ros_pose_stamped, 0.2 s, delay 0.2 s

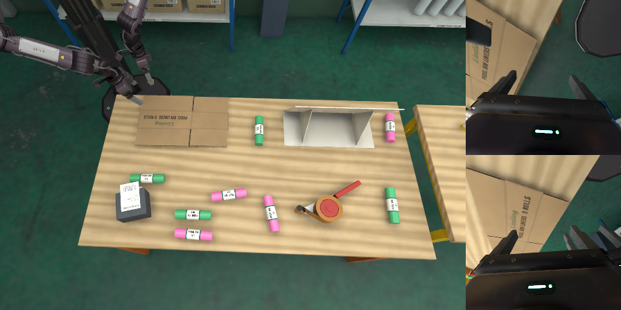R 517 -60 150, 11 32 -94, -95 33 0, 110. L 423 50 98, 20 -3 -98, -93 32 -19, 110. Base. Camera 1381 -221 1153, -31 26 -91, 65 76 -1
right_pose: {position: {x: 0.5168, y: -0.0604, z: 0.1499}, orientation: {x: -0.571, y: 0.802, z: 0.100, w: 0.141}}
right_gripper: {position: 0.1100}
left_pose: {position: {x: 0.4227, y: 0.0499, z: 0.0980}, orientation: {x: -0.579, y: 0.809, z: -0.068, w: 0.073}}
left_gripper: {position: 0.1100}
base: {forward: 0.0000, left: 0.0000, turn_left: 0.000}

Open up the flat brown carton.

right_pose: {position: {x: 0.5171, y: -0.0586, z: 0.1497}, orientation: {x: -0.572, y: 0.802, z: 0.100, w: 0.141}}
left_pose: {position: {x: 0.4229, y: 0.0515, z: 0.0976}, orientation: {x: -0.579, y: 0.809, z: -0.068, w: 0.072}}
base: {forward: 0.0687, left: 0.0964, turn_left: -0.201}
